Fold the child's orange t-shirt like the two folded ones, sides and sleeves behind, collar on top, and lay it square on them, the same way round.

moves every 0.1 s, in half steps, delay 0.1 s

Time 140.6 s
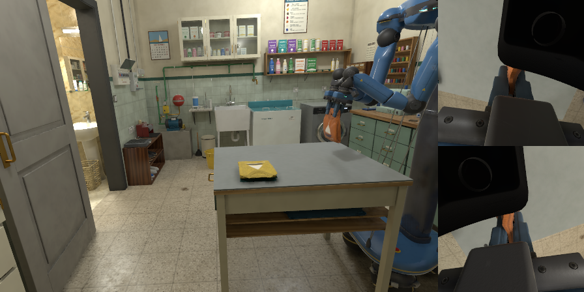C517 R662564594479597494402479506011e740545622 L660564568480598508598521494012e734545531

hold
hold
hold
hold
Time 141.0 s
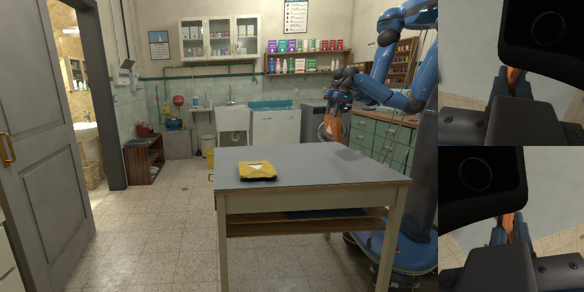C517 R662564594479597494402479506011e740545622 L660564568480598508598521494012e734545531

hold
hold
hold
hold
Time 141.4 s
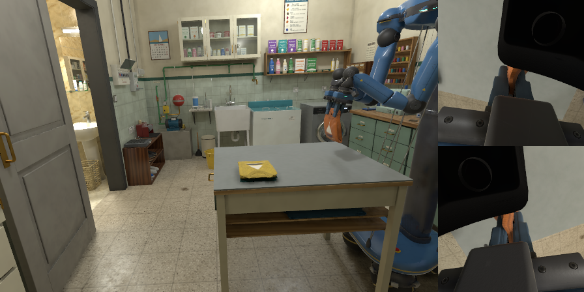C517 R662564594479597494402479506011e740545622 L660564568480598508598521494012e734545531

B499499500
B496494502
B491486504
B486477507
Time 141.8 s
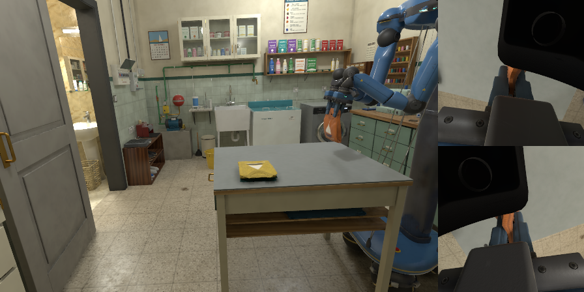C517 R663564595479598494402479506011e742545624 L661564569480598509598521494012e736545533

B482470509
B479464510
B477461510
B477461511
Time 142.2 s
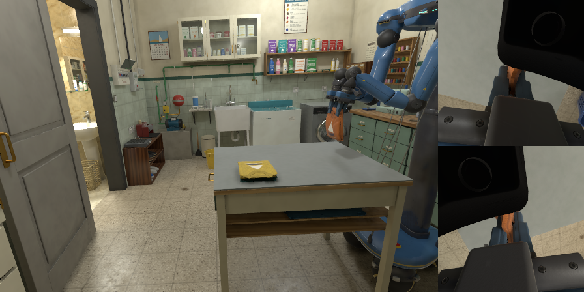C517 R672564606479598493402479503011e750545638 L671564579479598508598521497012e747545547

B478462511
B479464511
B481469509
B485475508
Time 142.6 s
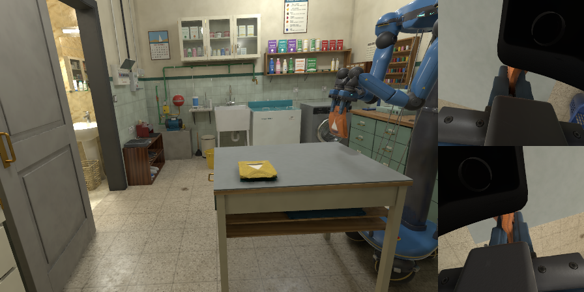C517 R681564618479597492402479500011e758546652 L681564592479598507598521500012e758545561

B489482505
B494490503
B498496501
B500496500
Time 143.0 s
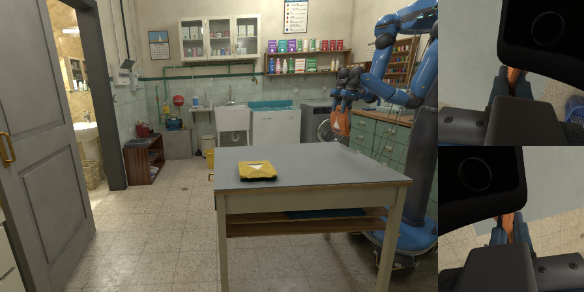C517 R686563624479597492402479499011e761546657 L686563598479597506598521501012e762545566

B501490500
B500482500
B500475500
B499470500
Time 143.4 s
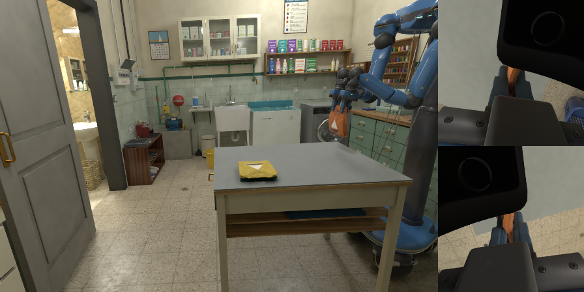C517 R685564629479598493402479499011e761545664 L685564603479598507598521501012e762545573

B500465500
B500460501
B500456501
B500453501
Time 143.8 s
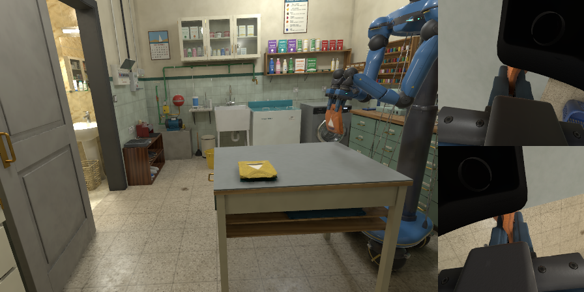C517 R685564645479597492402479499011e761545681 L685564619479598507598521501012e762545590

B500450500
B500446501
B500443501
B500441501
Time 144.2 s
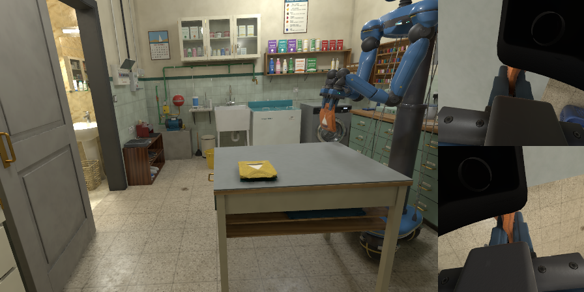C517 R684564670479597492402479498011e760545704 L685564644479598507598521502012e761545613

B500440500
B500440500
B500440501
B500441501
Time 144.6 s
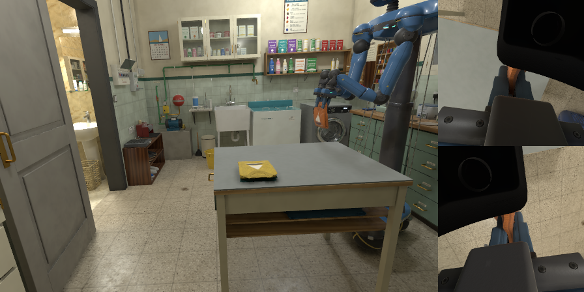C517 R684564694479597492402479498011e759545731 L684564668479598507598521502012e761545640

B500442501
B500444500
B500446500
B500450501
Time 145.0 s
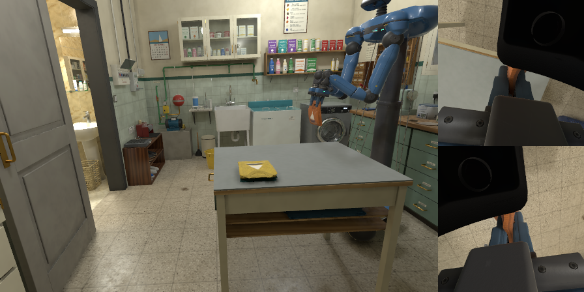C517 R683564719479597492402479498011e759545756 L684564693479598506598521502012e760545665

B500454501
B500458500
B500462500
B500467501
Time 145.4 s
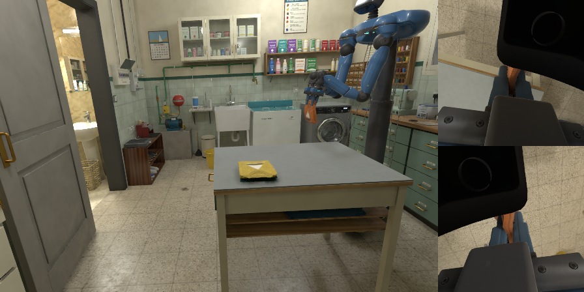C517 R683564739479597492402479498011e758545775 L683564713479598506598521502012e760545684

B500472501
B500478500
B500484500
B500491500
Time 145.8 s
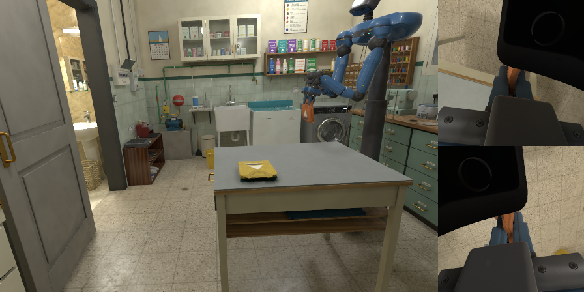C517 R682564751479597492402479498011e758545785 L683564725479598506598521502012e760545694

B500496500
B503497500
B508493500
B514486499
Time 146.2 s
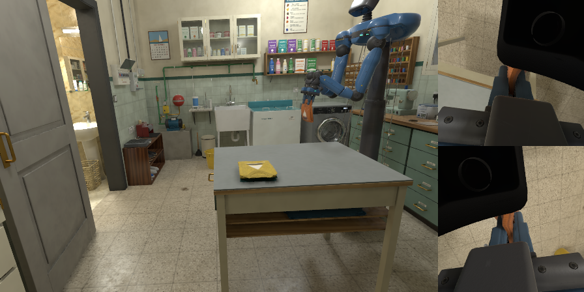C517 R682563752479597492402479498011e756545787 L682563726479597507598521502012e758545696

B519480499
B524475499
B528472499
B531469499
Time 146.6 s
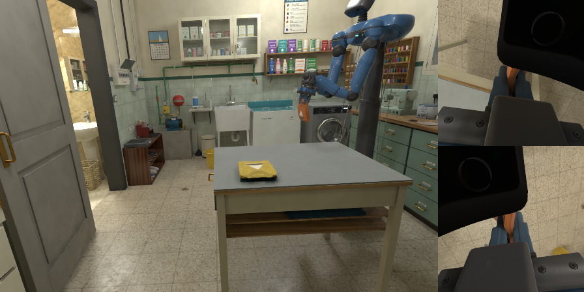C517 R672564761479597492402479498011e746545797 L673564735479597507598521502012e748545706

B533467499
B534465499
B535464499
B535464499
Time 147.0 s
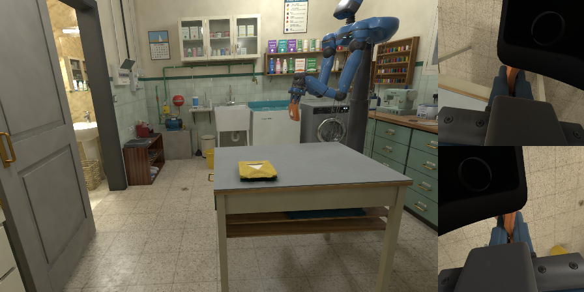C517 R657564776479597492402479498011e731545812 L658564750479598507598521502012e732545721

B535465499
B533467499
B530470499
B526474499
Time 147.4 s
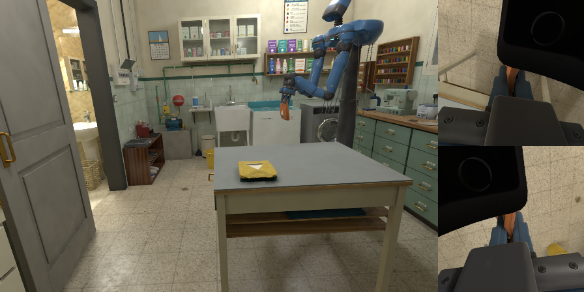C517 R640564794479598492402479499011e716545827 L640564768479598506598521501012e717545736

B522478500
B517483500
B511488500
B506493499
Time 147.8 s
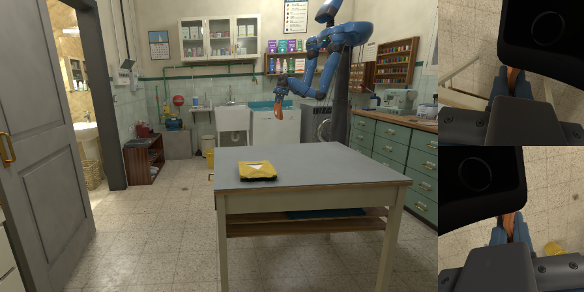C517 R632564801479598492402479499011e708545834 L633564775479598507598521501012e709545744

hold
B502500500
B503501501
B505500500
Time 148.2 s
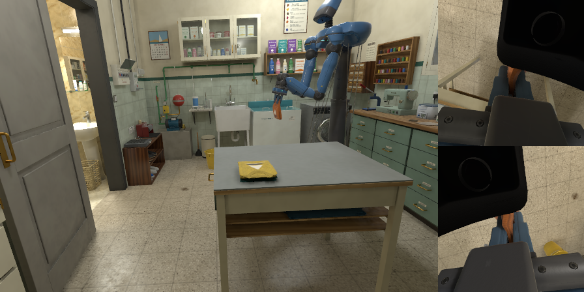C517 R632563802479597492402479499011e707545835 L632563776479598507598521501012e708545744

B507500500
B509500500
B511500500
B512499500
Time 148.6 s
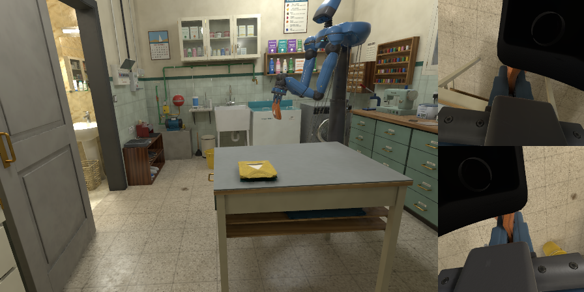C517 R628564802479597492402479499011e704545835 L629564776479598507598521501012e704545744

B514499500
B515500500
B517501499
B518500500
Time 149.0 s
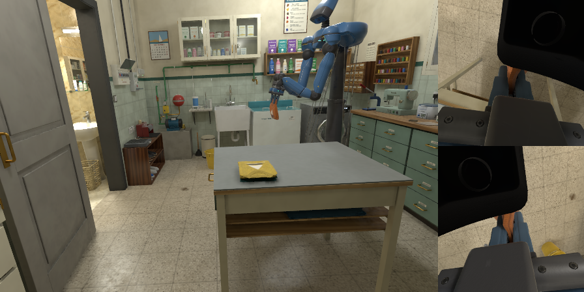C517 R622564802479597492402479499011e697545835 L622564776479598507598521501012e698545744

B520500500
B521500500
B523500499
B525500500
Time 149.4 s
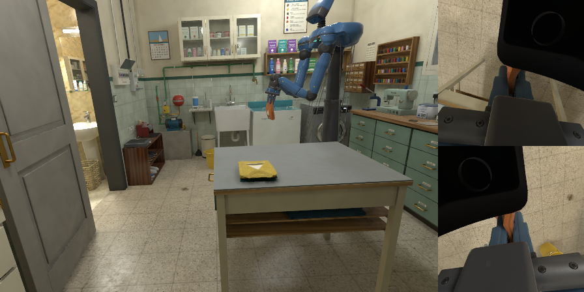C517 R613564802479597492402479499011e688545835 L613564775479598507598521501012e688545744

B526500500
B527500500
B528500500
B530500500
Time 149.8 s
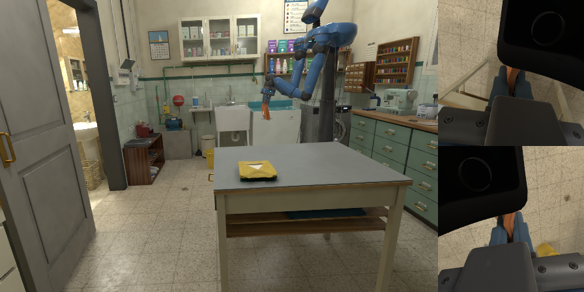C517 R600564801479597492402479499011e676545835 L600564775479598507598521501012e676545744

B531500499
B532500499
B533500500
B534500500
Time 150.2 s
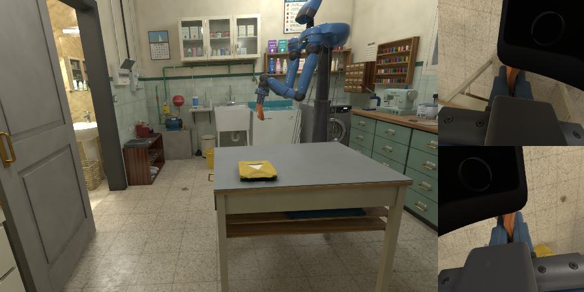C517 R586564801479597492402479499011e662545835 L586564775479598507598521501012e662545744

B535500500
B535500500
B536500500
B537500499
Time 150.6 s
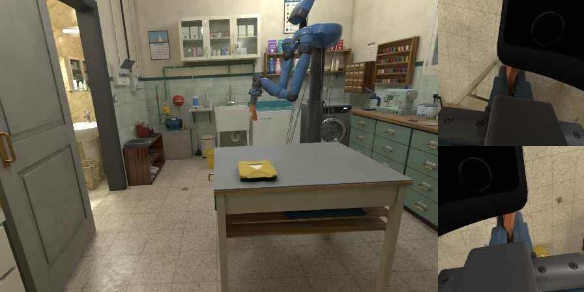C517 R570564801479597492402479499011e646545834 L570564775479598507598521501012e647545743

B538500499
B539500500
B539500500
B539500499
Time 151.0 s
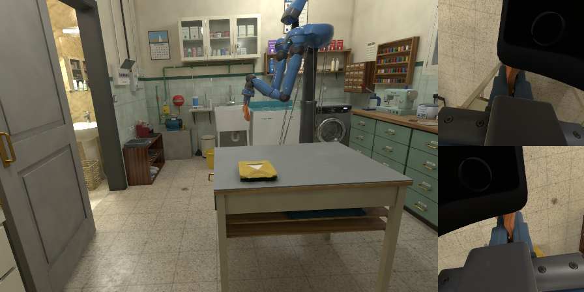C517 R555564801479597492402479499011e629545834 L555564775479598507598521501012e630545743

B540500499
B540500500
B540500500
B540500500
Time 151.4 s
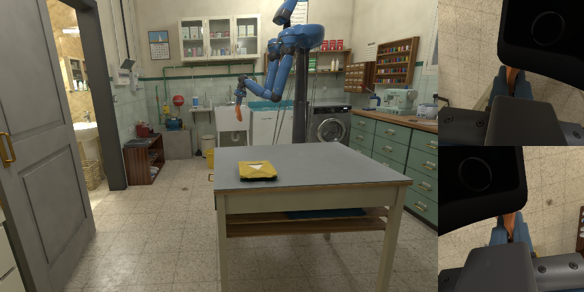C517 R535564801479597492402479500011e612545834 L536564775479598507598521501012e612545743

B541500500
B541500500
B540500499
B540500499
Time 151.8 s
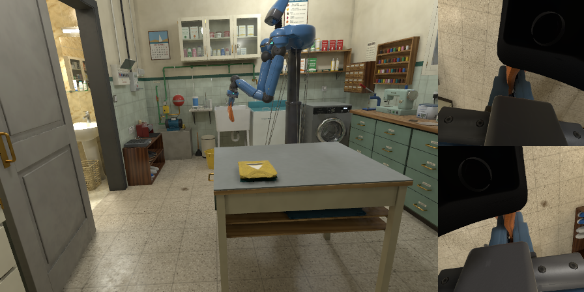C517 R520564801479597492402479500011e594545834 L520564775479598507598521501012e594545743

B540500500
B539500500
B539500500
B539500499
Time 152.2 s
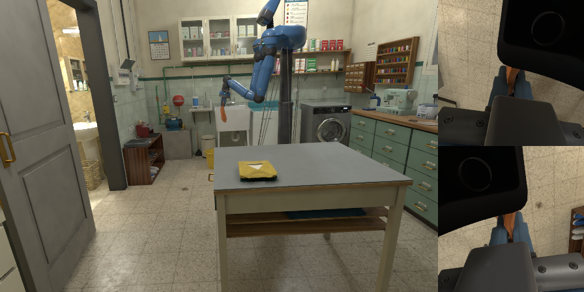C517 R502564801479597492402479500011e576545834 L502564775479598507598521500012e576545743

B538500499
B537500500
B537500500
B536500500
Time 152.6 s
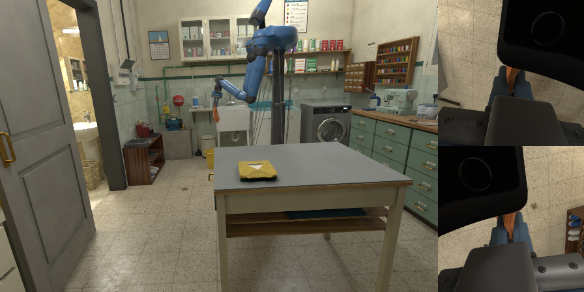C517 R485564801479598492402479500011e560545834 L485564775479598507598521500012e560545743

B535500500
B534500500
B533500499
B532500499
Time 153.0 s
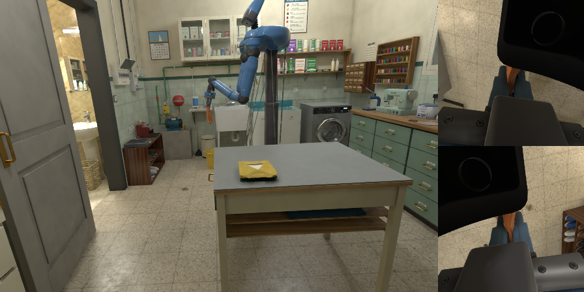C517 R470564801479597493402479500011e544545834 L470564775479598507598521500012e544545743

B531500500
B530500500
B529500500
B528500500
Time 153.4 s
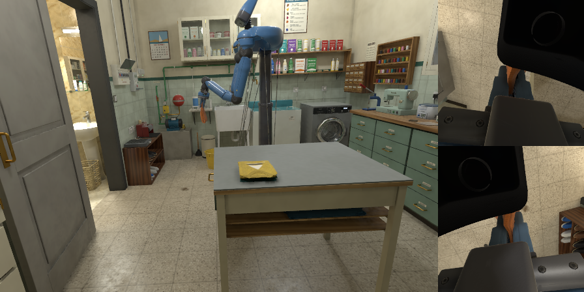C517 R455564801479597493402479500011e531545834 L455564775479598507598521500012e531545743

B526500500
B524500499
B523500499
B522500500
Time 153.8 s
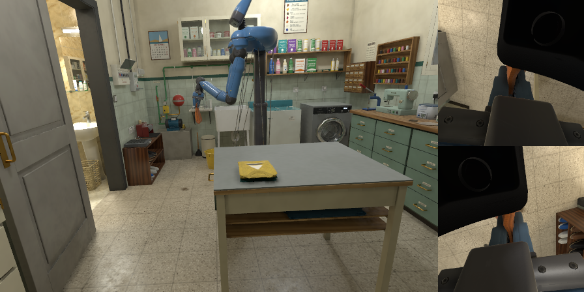C517 R445564801479598493402479500011e520545834 L445564775479598507598521500012e520545743

B521500500
B519500500
B517500500
B515500500
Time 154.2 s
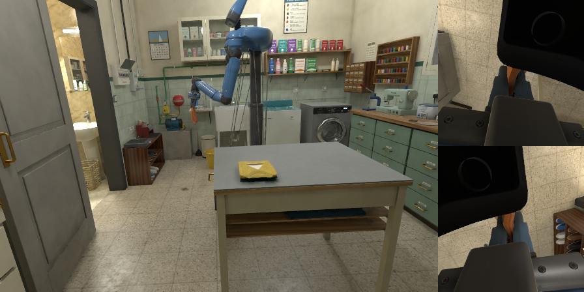C517 R436564801479598493402479500011e512545834 L436564775479598507598521500012e511545743

B514500500
B512500500
B511500500
B509500500
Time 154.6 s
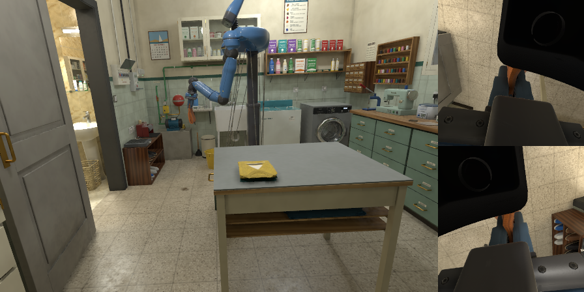C517 R430564801479598493402479500011e506545834 L430564775479598507598521500012e506545743

B507500500
B505500500
B504500500
hold
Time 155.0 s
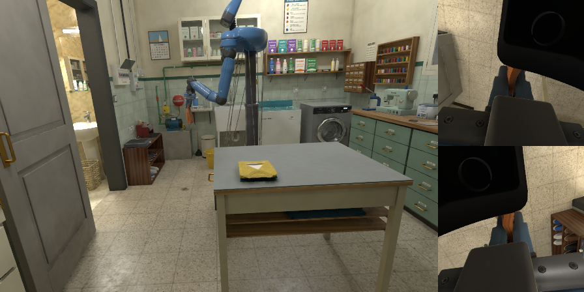C517 R427564801479598493402479500011e504545834 L427564775479598507598521500012e503545743

hold
hold
hold
B502500500
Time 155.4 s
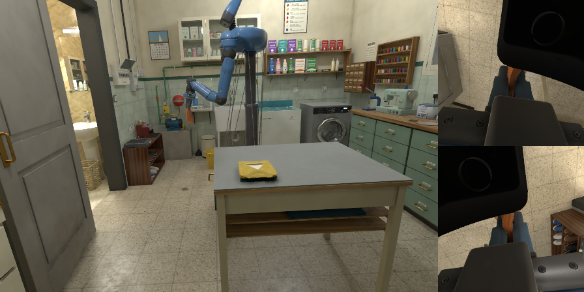C517 R427564801479597493402479500011e504545834 L427564775479598507598521500012e503545743

B506500500
B512501501
B518501501
B523501501
